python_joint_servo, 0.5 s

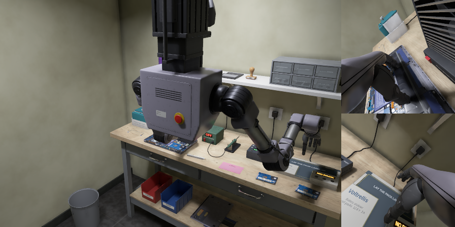R joints 23 24 88 24 -74 -1, 593 -424 140, 0 0 -100, 100 0 0, 96, tips 15 -12 123, 26 105 124, 5 106 125, -16 106 122, -40 102 103. L joints 19 2 70 -36 -90 89, 504 396 27, -1 1 -100, 0 -100 -1, 80, tips 15 2 124, 25 -94 126, 5 -92 125, -15 -94 122, -37 -90 109. Torso joints 687. Base. Camera -865 -574 858, 75 55 -37, 58 -81 -2
right.servo_j([0.399, 0.411, 1.535, 0.415, -1.291, -0.015])
right.gripper.move(0.096)
right.move_thumb(0.015, -0.012, 0.123)
right.move_index(0.026, 0.105, 0.124)
right.move_middle(0.005, 0.106, 0.125)
right.move_ring(-0.016, 0.106, 0.122)
right.move_little(-0.040, 0.102, 0.103)
left.servo_j([0.334, 0.034, 1.230, -0.625, -1.566, 1.558])
left.gripper.move(0.080)
left.move_thumb(0.015, 0.002, 0.124)
left.move_index(0.025, -0.094, 0.126)
left.move_middle(0.005, -0.092, 0.125)
left.move_ring(-0.015, -0.094, 0.122)
left.move_little(-0.037, -0.090, 0.109)
torso.move(0.687)
base.move(0.000, 0.000, 0.000)

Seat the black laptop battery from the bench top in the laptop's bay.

right.servo_j([0.400, 0.412, 1.537, 0.415, -1.294, -0.014])
left.servo_j([0.314, 0.040, 1.355, -0.609, -1.656, 1.491])
left.gripper.move(0.091)
left.move_thumb(0.015, 0.005, 0.124)
left.move_index(0.025, -0.099, 0.125)
left.move_middle(0.005, -0.103, 0.126)
left.move_ring(-0.015, -0.098, 0.122)
left.move_little(-0.038, -0.096, 0.107)
